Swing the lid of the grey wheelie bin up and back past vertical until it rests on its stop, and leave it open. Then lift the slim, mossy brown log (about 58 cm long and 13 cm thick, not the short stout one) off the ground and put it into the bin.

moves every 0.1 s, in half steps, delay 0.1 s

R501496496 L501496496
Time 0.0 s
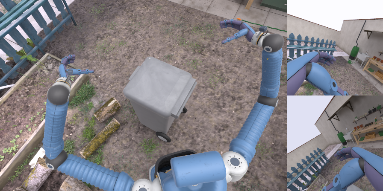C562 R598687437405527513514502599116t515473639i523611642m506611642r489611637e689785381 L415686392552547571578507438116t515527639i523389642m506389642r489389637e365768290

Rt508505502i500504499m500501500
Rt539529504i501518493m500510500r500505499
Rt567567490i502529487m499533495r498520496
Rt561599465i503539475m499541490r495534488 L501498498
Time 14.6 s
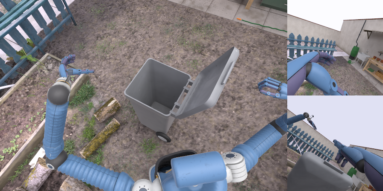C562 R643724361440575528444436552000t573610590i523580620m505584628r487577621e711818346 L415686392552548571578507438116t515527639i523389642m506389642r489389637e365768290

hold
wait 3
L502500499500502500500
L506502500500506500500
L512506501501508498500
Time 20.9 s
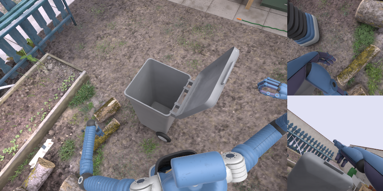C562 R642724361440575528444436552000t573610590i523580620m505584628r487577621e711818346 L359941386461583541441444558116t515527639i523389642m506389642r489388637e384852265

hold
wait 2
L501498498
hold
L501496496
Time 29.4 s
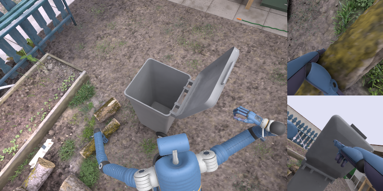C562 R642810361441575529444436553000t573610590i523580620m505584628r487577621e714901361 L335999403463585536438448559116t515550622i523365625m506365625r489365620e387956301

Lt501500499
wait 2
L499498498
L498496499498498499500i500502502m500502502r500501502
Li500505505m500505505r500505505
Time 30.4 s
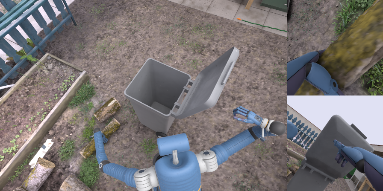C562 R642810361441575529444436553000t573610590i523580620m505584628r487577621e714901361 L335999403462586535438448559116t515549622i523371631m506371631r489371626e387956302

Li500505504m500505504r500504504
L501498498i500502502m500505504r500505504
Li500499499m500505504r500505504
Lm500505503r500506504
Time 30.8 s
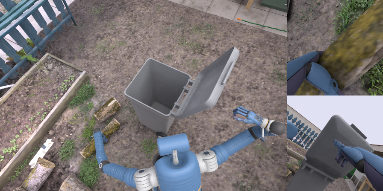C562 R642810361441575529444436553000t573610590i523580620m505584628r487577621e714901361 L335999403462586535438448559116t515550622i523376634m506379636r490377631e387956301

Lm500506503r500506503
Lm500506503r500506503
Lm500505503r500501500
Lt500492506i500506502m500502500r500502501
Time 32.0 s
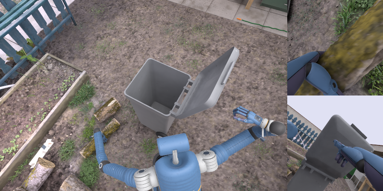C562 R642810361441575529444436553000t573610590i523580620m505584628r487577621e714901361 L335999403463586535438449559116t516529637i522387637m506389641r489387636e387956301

L506510495507500506500
L506514495t497485505r500508502
L506518495503500503500t497487504i499520504m500518500r500512503
L506520495
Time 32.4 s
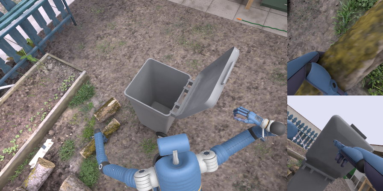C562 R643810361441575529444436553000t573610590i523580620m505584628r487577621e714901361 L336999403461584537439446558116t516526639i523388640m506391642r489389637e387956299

Lt499478507i499519504m500515500r500506501
hold
hold
L503520497
L506520495505500504500
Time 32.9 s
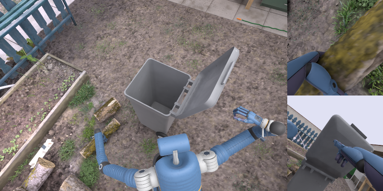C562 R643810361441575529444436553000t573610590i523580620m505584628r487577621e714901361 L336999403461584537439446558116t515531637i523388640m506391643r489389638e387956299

L509522492511500512500
L512522489516500517500
L513520485519500520500
L515520485524500524500
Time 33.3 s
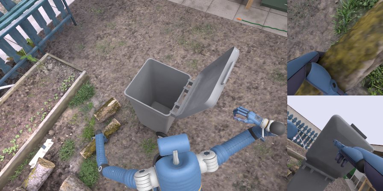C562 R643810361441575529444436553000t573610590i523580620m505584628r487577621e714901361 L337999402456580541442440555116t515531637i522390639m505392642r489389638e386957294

L515520485528502527500
L517520486529502529500
L517520486529502531500
L514522487529502531500
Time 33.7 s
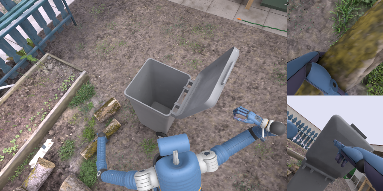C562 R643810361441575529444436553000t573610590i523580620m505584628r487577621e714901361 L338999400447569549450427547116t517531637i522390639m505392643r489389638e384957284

L514522487530502532500
L512524487530500532500
L512524489530500532500
L512522489530500534500
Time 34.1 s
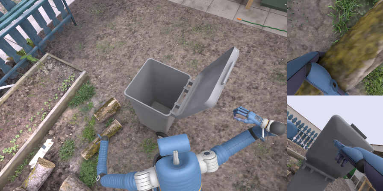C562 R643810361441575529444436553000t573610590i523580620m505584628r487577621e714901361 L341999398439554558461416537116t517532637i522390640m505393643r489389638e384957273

L511518491530500534500
L511516491530500534500
L509512490532498534500
L509508490534496535500
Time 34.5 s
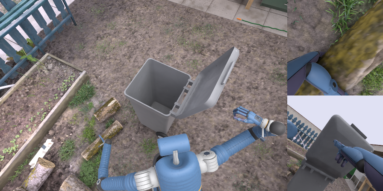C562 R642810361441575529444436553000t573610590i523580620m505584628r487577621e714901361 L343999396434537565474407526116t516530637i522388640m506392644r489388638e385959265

L509508490534496533500
L507506491533496530500
L504506493529496529500
L503504497527496529500
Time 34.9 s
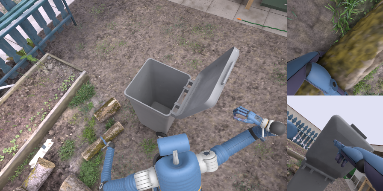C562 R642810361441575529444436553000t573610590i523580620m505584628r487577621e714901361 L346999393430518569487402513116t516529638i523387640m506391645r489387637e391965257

L500500500527496531500
L494496505529498531500
L490494507529498531500
L487492509527496531500
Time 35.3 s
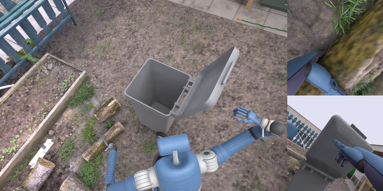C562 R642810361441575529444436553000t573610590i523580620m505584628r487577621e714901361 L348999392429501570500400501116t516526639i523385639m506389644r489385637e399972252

L490490505527496529500r501508501e588564505
L488486505525496522500e576552505
L489480503519494514500
L486468504r500509502
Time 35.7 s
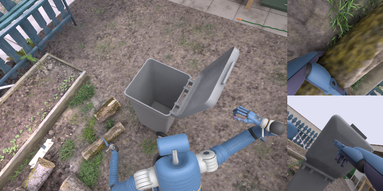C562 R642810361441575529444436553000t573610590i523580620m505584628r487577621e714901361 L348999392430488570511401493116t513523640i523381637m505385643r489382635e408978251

L490454507511496513500
L489438509507498512500
L491420510502500507500t500483504r501510502
L494410507499500502500
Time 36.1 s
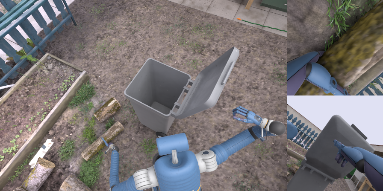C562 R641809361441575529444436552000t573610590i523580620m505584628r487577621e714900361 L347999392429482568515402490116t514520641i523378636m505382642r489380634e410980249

L497412503497500497500
L498416501495500494500
L498420501495500494500t501486504r501509502
L497428503
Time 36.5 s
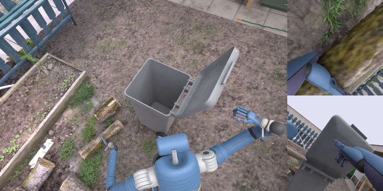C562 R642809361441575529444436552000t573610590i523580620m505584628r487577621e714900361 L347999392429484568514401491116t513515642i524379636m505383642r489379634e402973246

L497442503495500494500
L496458501
L498472501
hold
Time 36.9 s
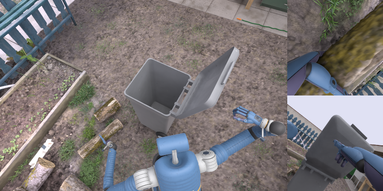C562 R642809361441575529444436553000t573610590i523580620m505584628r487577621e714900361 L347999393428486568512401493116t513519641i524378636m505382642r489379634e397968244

hold
hold
hold
R506494495 L498476501
R506486495e491490510 L497464503499500498500e486474506
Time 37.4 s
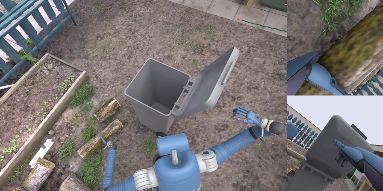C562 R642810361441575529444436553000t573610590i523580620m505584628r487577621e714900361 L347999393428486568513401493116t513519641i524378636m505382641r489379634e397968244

R504474493502500501500e487480515 L496452505e485456510
R505466491e483472516 L496428507e478438510
R506462493e483468514 L499430504499500498500e481434509
R505454497e484462512 L499432502e483434508
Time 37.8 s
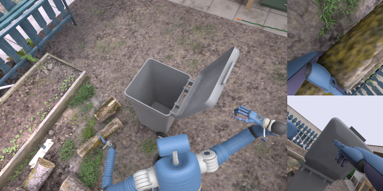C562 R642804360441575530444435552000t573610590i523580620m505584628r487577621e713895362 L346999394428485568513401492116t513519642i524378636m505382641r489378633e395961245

R503446497e490452507 L500432500497500495500e483432508
R503448497e490456507 L498430501e486434506
R505454497502500501500e485462508 L498436501e490438507
R504458499e482466512 L500442500e493442509
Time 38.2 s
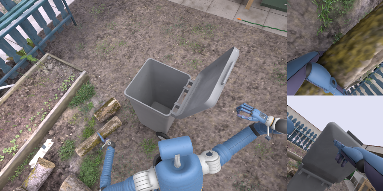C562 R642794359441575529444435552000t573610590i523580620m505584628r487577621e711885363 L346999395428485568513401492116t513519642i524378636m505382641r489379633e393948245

R504458499e483466510 L502444501e493442509
R503456497e485462508 L500438500e493440509
R506454495e485462508 L498436501e493440509
R506454495e485460508 L498436499e491440508
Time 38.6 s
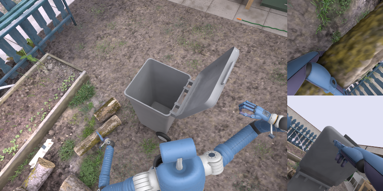C562 R642785360440575530444435552000t573610590i523580620m505584628r487577621e709876365 L346998395428485568513401492116t513519642i524378636m505382641r489379633e393938246

R505458497e485464508 L500440500e493442509
R502460499e483466508 L500442500e496444507
R502456499e484462506 L500442500e496444507
R505452497e486460506 L500438500e492442506
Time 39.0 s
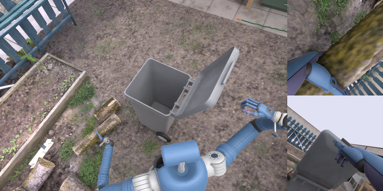C562 R642776360441575530444435552000t573610590i523580620m505584628r487577621e706867366 L346989395428485568512401492116t513519642i524378636m505382641r489379633e394927247

R505456497e486462506 L500436500e491442508
R505460497e484466506 L500442500e494444507
R503458497500500500500e486464504 L501442498e494444507
R505458497e486464504 L500442500e496446507
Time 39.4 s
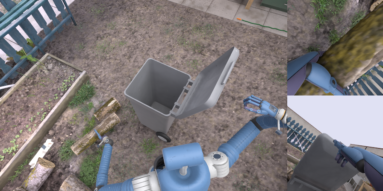C562 R642767360441575530444435552000t573610590i523580620m505584628r487577621e704858367 L346980394428485568513401492116t513519642i524378636m505382641r489379633e394917247

R505458497e486464504 L498440499e494446507
R505456497e489464503 L500442500e494446507
R505456497500500500500e489462503 L501442498e492444506
R505456497e489462503 L500438500497500497500e492444506
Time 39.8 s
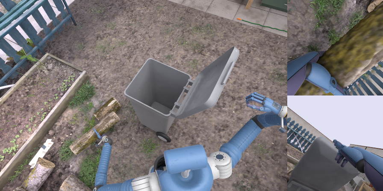C562 R642758360441575530444435552000t573610590i523580620m505584628r487577621e702850367 L346972394428485568512401492116t513519642i524378636m505382641r489379633e394907247

R505458497e487466502 L499440498e494446507
R504458499e489464501 L501440498e494444507
R504454499500500500500e489462501 L501442498e492444506
R502456499e491462502 L501442498e491444508
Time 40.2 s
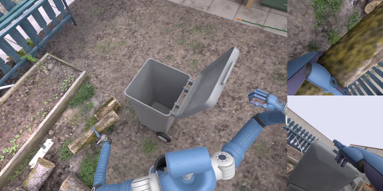C562 R642750360441575529444435552000t573610590i523580620m505584628r487577621e700841367 L346964394428486568512401492116t513519642i524378636m505382641r489378633e395897248

R503460497e489466501 L501444498e491446508
R505466497e487472502 L501448498497500497500e495450509
R507474498e485480502 L501458498e497456510
R505482497e489488501 L501466498e499472510
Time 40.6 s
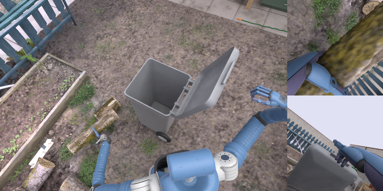C562 R642742361441575529444436552000t573610590i523580620m505584628r487577621e698833367 L346956393428486568512401493116t513519642i524378636m505382641r489379633e395887248

R504492499498500499500 L501476498e495486509
Le491494508
Le490494507
Le491492508
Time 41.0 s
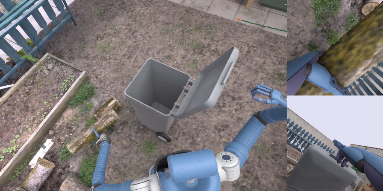C562 R642740361441576528443437553000t573610590i523580620m505584628r487577621e697832367 L346955393428486568512401493116t513519642i524378636m505382641r489378633e396885248

R506494493 Le491492510
Le490492507
hold
hold
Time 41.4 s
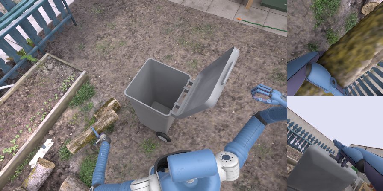C562 R642740361441576528443436553000t573610590i523580620m505584628r487577621e697831367 L346955393428486568512401493116t513519642i524378636m505382641r489379633e395884248

L494474507497504497500
L487466515497508497500
L473454528499514498500
L464446540501522498500
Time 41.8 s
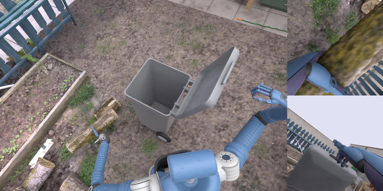C562 R642740361441576528443436553000t573610590i523580620m505584628r487577621e697831367 L345953395431487571512401493116t513519642i524378636m505382641r489379633e394883249

L455436549501528498500
L452426557499532498500
L455416562499532498500
L460410566499530498500
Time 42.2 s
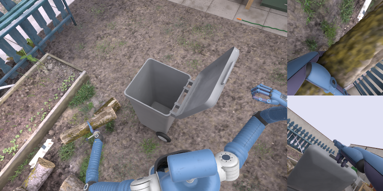C562 R641740361441576528443436553000t573610590i523580620m505584628r487577621e697831367 L336944406446485583511401489116t514519642i524378636m505382641r489378633e387876253

L468402568499528498500
L474396569498526499500
L482394570498522499500
L490392570499520498500
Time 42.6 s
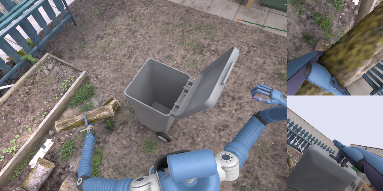C562 R642740361441576528443436553000t573610590i523580620m505584628r487577621e697831367 L331928421463484592509401486116t514519642i524378636m505382641r489378633e378862261

L497390570499518498500
L501388569500518500500
L509388569500516500500
L516388569498514499500
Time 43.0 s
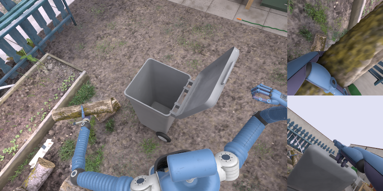C562 R642740361441576528443436553000t573610590i523580620m505584628r487577621e697831367 L331911435476482595507402484116t514519642i524378636m505382641r489378633e371846271

L522386569498512499500
L526386568498512499500
L534386570499512498500
L536386569501510498500
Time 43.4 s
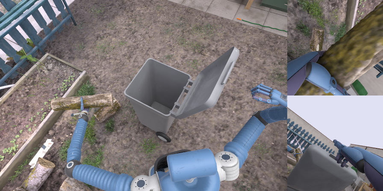C562 R642740361441576528443436553000t573610590i523580620m505584628r487577621e697831367 L335893449484482597506402483116t513519642i524378636m505382641r489378633e367829282

L541386568500508500500
L546390565498508499500
L550388566498508499500
L554386565500508500500
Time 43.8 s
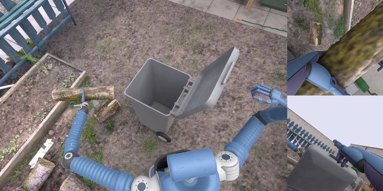C562 R642740361441576528443436553000t573610590i523580620m505584628r487577621e697831367 L343876462490481598504402481116t513519642i524378636m505382641r489378633e367814294

L559390563500508500500
L561392561500506500500
L564394558500506500500
L569396557499506498500
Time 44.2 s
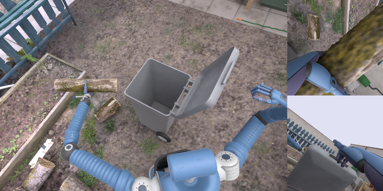C562 R642740361441576528443436553000t573610590i523580620m505584628r487577621e698831367 L354859475495479598504402480116t513519642i524378636m505382641r489378633e369799304

L574398554499506498500
L576398553500506500500
L577402549500506500500
L580406548498508499500
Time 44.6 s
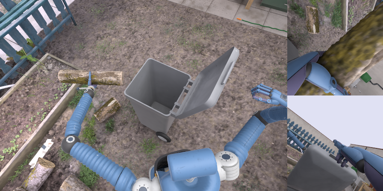C562 R642740361441576528443436553000t573610590i523580620m505584628r487577621e698831367 L368843486499478598503402478116t514519642i524378636m505382641r489378633e374786313

L584408547498508499500
L587410544500506500500
L590416541500506500500
L593420537498506499500
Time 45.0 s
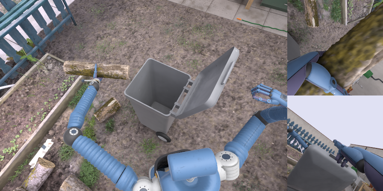C562 R642740361441576528443436553000t573610590i523580620m505584628r487577621e698831367 L384830495503477597502403477116t513519642i524378636m505382641r489378633e380775322

L596420536498506499500e555438553
L596422534498506499500e556444551
L600432529498508499500e552456550
L607438525498510499500e556452551
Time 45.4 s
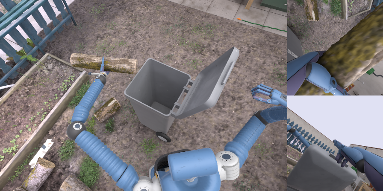C562 R642740361441576528444436553000t573610590i523580620m505584628r487577621e698831367 L403818503507477597501403477116t514519642i524378636m505382641r489378633e387768329

L608440523498510499500e558452552
L609442519500510500500e561446549
L610446515501510498500e561446547
L612452509498510499500e560450544
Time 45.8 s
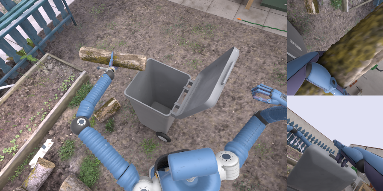C562 R642740362441576528444436553000t573610590i523580620m505584628r487577621e698831367 L424810509514476596499403476116t513519642i524378636m505382641r489378633e393765335

L613460505498510499500e558458544
L612466503498512499500e555466541
L613472499498512499500e553472540
L611476497498512499500e551478540
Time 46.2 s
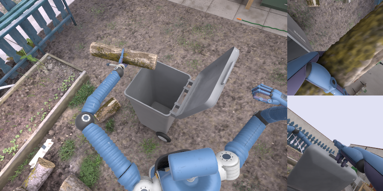C562 R642740362441576528444436553000t573610590i523580620m505584628r487577621e698831367 L447805511521475595497403475116t513519642i524378636m505382641r489379633e399762341

L612480493500514500500e552476538
L611484490501514498500e548486537
L609494483498516499500e545494538
L607502481498516499500e543496533
